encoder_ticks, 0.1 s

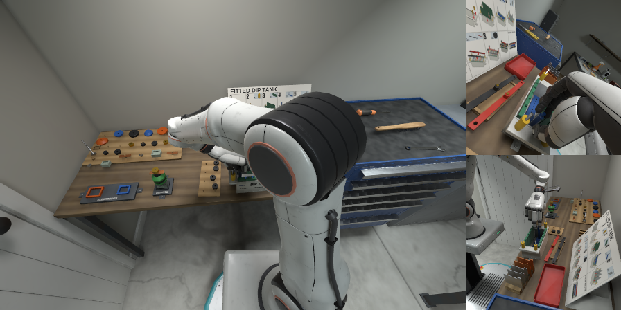R joints -40 15 112 -70 102 107, 478 136 119, 4 -17 -98, 11 -98 18, 24, tips 22 44 177, 34 89 178, 9 89 178, -14 58 92, -31 56 82. Torso joints 496. Base. Camera 20 158 710, 66 0 -75, 1 -100 0
1598,2219,3320,1248,3207,3261,24,22,44,177,34,89,178,9,89,178,-14,58,92,-31,56,82,496,0,0,2048

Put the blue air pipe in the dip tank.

1598,2200,3305,1233,3242,3224,24,22,44,177,34,89,178,9,89,178,-14,57,93,-30,56,84,496,0,0,2048
